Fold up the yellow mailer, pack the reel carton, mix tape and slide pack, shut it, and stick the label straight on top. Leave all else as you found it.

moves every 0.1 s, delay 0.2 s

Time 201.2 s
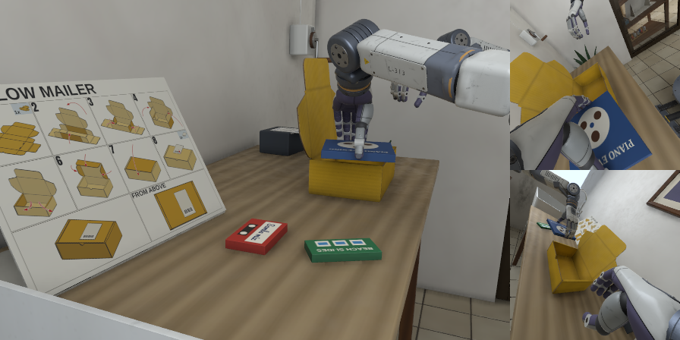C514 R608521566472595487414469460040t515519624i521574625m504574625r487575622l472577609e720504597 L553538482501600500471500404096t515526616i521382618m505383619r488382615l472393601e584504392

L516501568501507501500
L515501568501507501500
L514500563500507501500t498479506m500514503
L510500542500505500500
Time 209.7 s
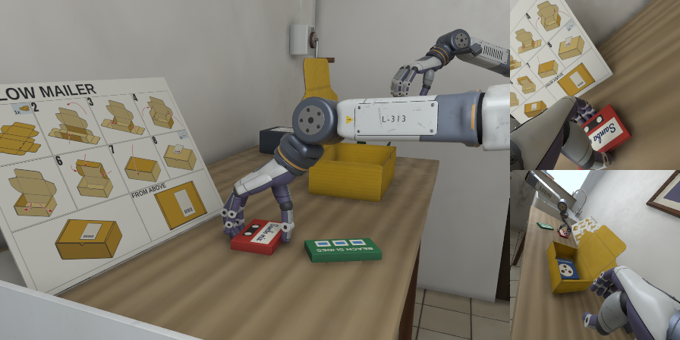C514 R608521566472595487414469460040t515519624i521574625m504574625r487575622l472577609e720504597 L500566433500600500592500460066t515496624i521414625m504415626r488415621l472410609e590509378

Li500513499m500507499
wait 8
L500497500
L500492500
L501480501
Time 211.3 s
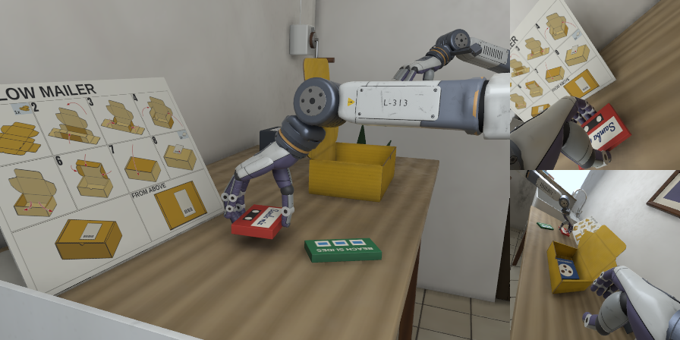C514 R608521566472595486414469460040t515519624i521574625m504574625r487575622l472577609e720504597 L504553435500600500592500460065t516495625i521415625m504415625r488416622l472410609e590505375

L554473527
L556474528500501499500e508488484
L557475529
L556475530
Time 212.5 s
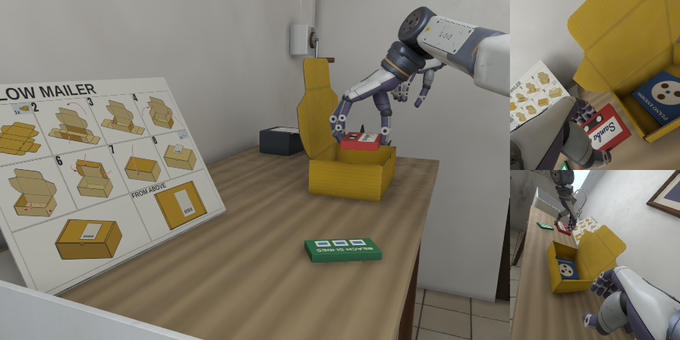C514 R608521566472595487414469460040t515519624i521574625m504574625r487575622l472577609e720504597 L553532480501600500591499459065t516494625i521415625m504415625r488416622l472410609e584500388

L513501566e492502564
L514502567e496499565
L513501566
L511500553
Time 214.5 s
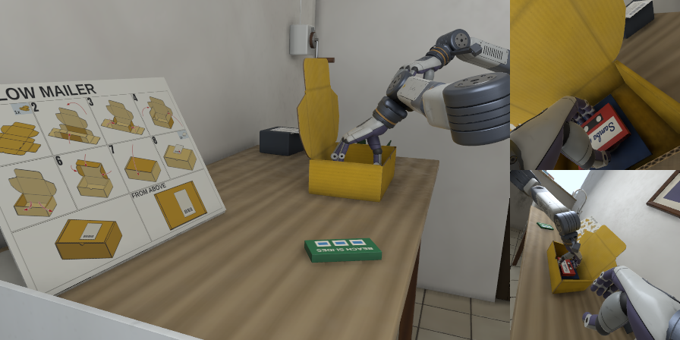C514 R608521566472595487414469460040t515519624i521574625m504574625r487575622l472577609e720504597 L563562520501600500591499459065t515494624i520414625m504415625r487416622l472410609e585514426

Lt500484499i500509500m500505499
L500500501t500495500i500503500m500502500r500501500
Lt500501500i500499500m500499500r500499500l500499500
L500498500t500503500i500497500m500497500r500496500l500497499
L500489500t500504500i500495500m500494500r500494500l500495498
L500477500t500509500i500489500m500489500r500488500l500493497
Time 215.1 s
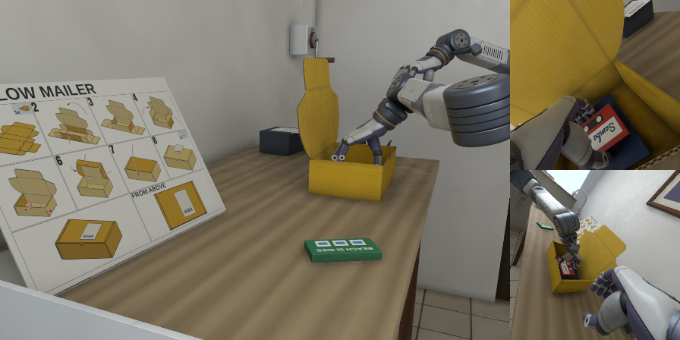C514 R608521566472595487414469460040t515519624i521574625m504574625r487575622l472577609e720504597 L563561520501600500591499459069t515497624i521413625m504413625r487414622l472410609e585514426

L500463500t500506500i500492500
L500453500m500495500e494476501
L499448500t500499500r500499500e494473502
L498451496500502500500e494474498
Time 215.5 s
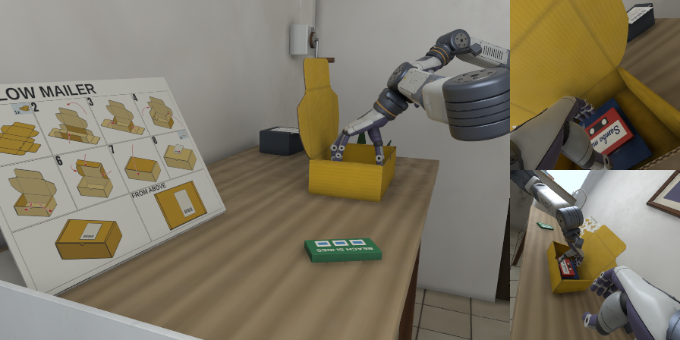C514 R608521566472595486414469460040t515519624i521574625m504574625r487575622l472577609e720504597 L563551520501600500591499459086t515504624i521403625m504403625r487403622l473405607e583508426

L494469474500509500500e494486471
L488486449500516500500e495494439
L484499431500520500500
L484501429501521500500
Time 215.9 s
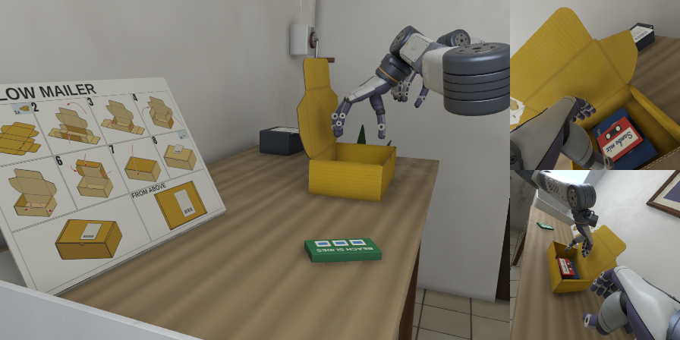C514 R609522567472595486414469460040t515519624i521574625m504574625r487575622l472577609e720504597 L561535515500600500588500452085t515503624i521403625m504403625r487403622l473405607e581501416

L486500432500521499500
L486500433500521499500
L485501432500521499500e524493435
L484503430500521500500e528491438
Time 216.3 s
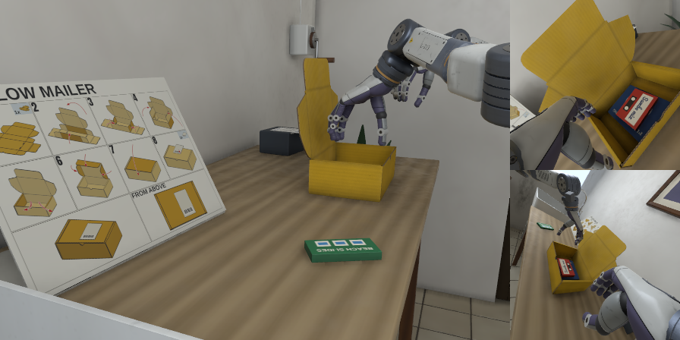C514 R608521566472595486414469460040t515519624i521574625m504574625r487575622l472577609e720504597 L555535488500600500571500429085t515503624i521403625m504403625r487403622l473405607e585502386

L483506431500522500500
L483511434500522500500
L480518436500522500500
L479523437500522500500
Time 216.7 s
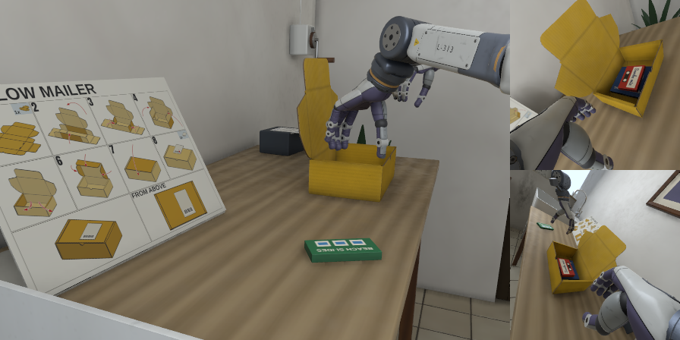C514 R609521566472595486414469460040t515519624i521574625m504574625r487575622l472577609e720504597 L548537461500600500548500412085t515503624i521403625m504403625r487403622l473405607e596499364

L479526437500521499500
L480526438500520500500
L480527438500516500500
L481525443500510500500
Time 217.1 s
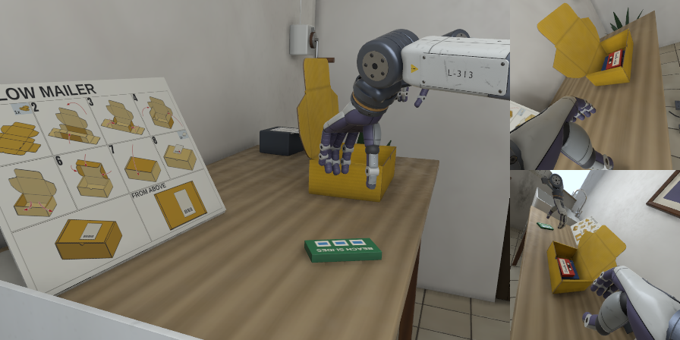C514 R608521566472595486414469460040t515519624i521574625m504574625r487575622l472577609e720504597 L539547433501600500518500402085t515503624i521403625m504403625r487403622l473405607e602501357

L487516461500505500500
L495507485
hold
hold
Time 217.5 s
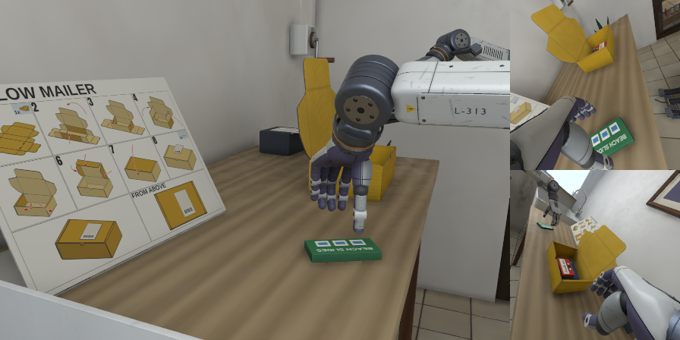C514 R608521566472595487414469460040t515519624i521574625m504574625r487575622l472577609e720504597 L533554417501600501508501400085t515503624i521403625m504403625r487403622l473405607e603502356

hold
L500514500t500495500i500506500m500505500r500504500l500502501e501501500
L500526499e499504502
L500532499r500504500
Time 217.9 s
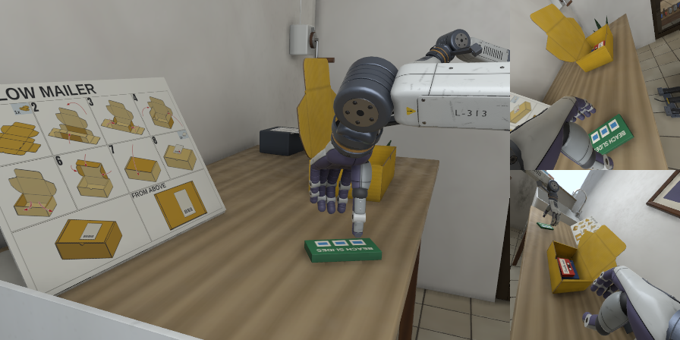C514 R608521566472595487414469460040t515519624i521574625m504574625r487575622l472577609e720504597 L533554417501600501508500400085t515503624i521403625m504403625r487403622l473405607e603502356

L500527500t500494501i500503501
L501517500t500499500i501500500m500501500
L500507500
Li500499500
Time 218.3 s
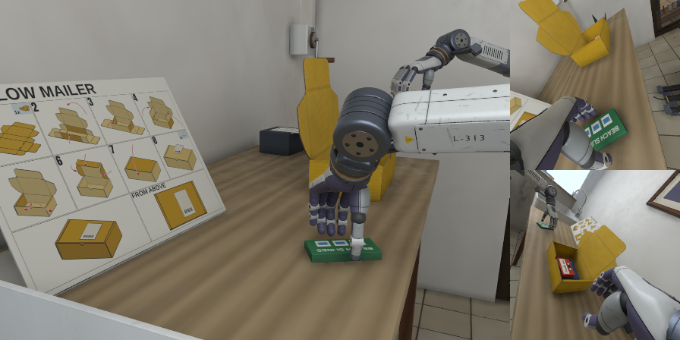C514 R608521566472595487414469460040t515519624i521574625m504574625r487575622l472577609e720504597 L533565417501600500508500400072t515496625i521410626m504408625r487407622l473406608e603505357

hold
hold
Lt500495500i500504500m500505500r500504500l500504502
L500500499
Lt500495500i500504500m500505500r500505500
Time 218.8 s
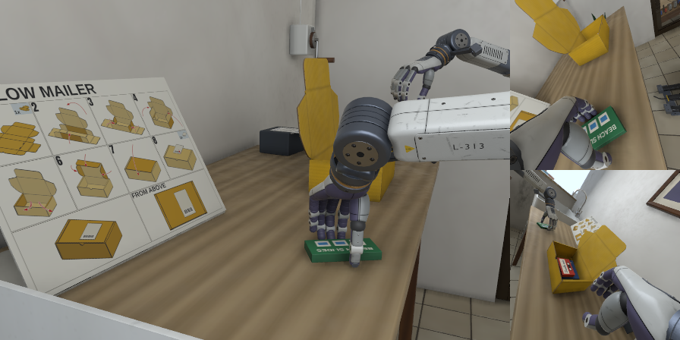C514 R608521566472595487414469460040t515519624i521574625m504574625r487575622l472577609e720504597 L533566417501600500508500400072t515496624i521410626m504410625r487409622l473408608e603505357

Lt500496500i500504500m500505500r500505500l500506500
Lt500496500i500504500m500505500r500505500
Lt499496500i500504500m500505500r500505500l500505500
Lt499496500i500504500m500505500r500505500l499505500
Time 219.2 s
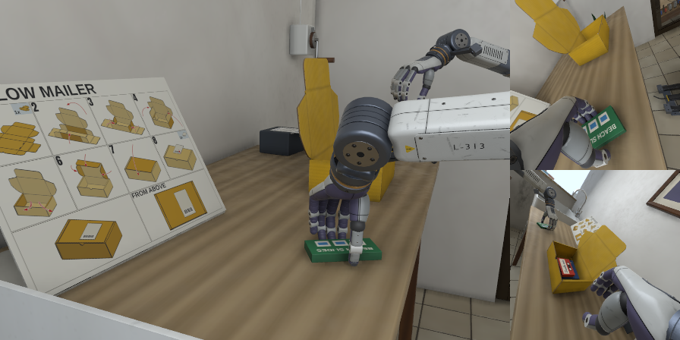C514 R608521566472595487414469460040t515519624i521574625m504574625r487575622l472577609e720504597 L533566417501600500508500400059t516490624i521415626m504416625r487415622l473415609e603505357

Lt500496500i500505500m500505500r500505500l500506500
Lt500501500i500505500m500501500r500505500l500505500
Li500505500r500505500l500505500
Lt500495500i500501500m500502500l500502500
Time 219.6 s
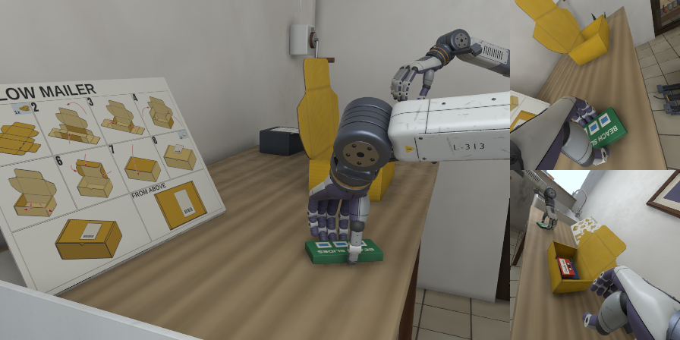C514 R608521566472595487414469460040t515519624i521574625m504574625r487575622l472577609e720504597 L533566417501600500508500400054t515489625i521420626m504420626r487421622l473422609e603505357

Lt501485498i500503499m500504499r500501500
Lt501477497i500507499m500506499r500502499
Lt501478497i500509499
Lt500478497i500512499m501508499l500501500
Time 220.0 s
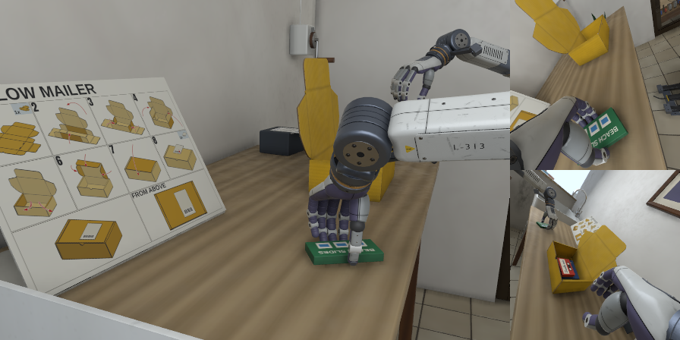C514 R608521566472595487414469460040t515519624i521574625m504574625r487575622l472577609e720504597 L533566417501600500508500400052t516488624i521420625m504421625r487422622l473424609e603505357

Lm501508498
hold
hold
hold
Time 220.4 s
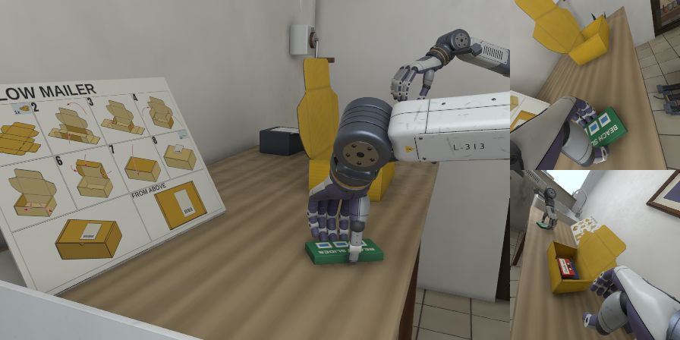C514 R608521566472595487414469460040t515519624i521574625m504574625r487575622l472577609e720504597 L533566417501600500508500400051t516487624i521421626m504421625r487422621l473425609e603505357

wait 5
L500497500t499478496r501502500
L500492501
L500480502
L501467504
L505459515500504500500
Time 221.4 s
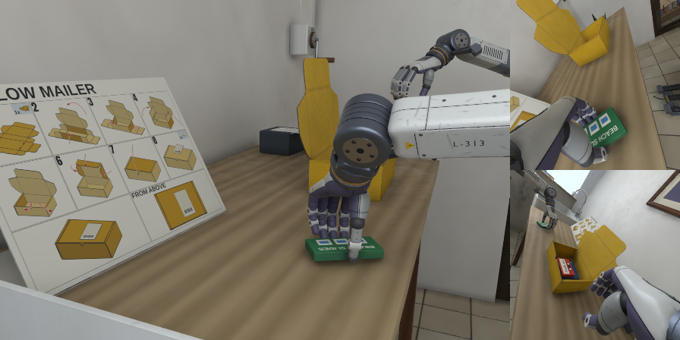C514 R608521566472595487414469460040t515519624i521574625m504574625r487575622l472577609e720504597 L533563417501600500508500400051t515487624i521421626m504421625r488421622l473425609e603504356

L513460533500510500500
L518463550500515500500
L520467557499516500500e480496523
L521468560500517500500e477495528
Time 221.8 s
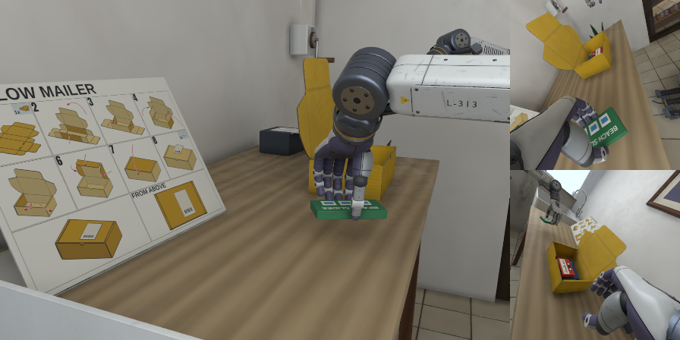C514 R609521566472595487414469460040t515519624i521574625m504574625r487575622l472577609e720504597 L539546431500600500494500400051t515487624i521421626m504421625r488421622l473425609e600502359

L522470560500517500500
L521474561500515500500
L519481563500512500500
L517488567501509499500
